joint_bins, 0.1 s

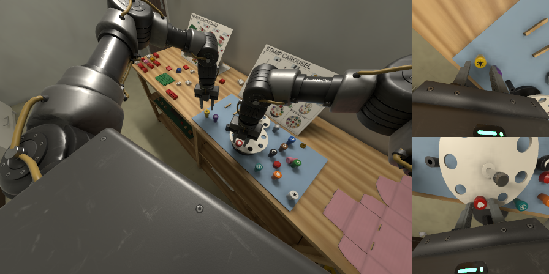R joints 101 -14 -109 85 -69 12 2, 454 84 96, 0 0 -100, 13 -99 0, 37. L joints 105 34 -126 91 -63 12 -12, 565 323 86, 0 0 -100, 38 -93 0, 43. Torso joints 674. Camera 111 39 598, 47 30 -83, 54 -84 0

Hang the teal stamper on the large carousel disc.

130 136 131 141 127 126 133 92 128 128 128 128 128 128 128 100 128
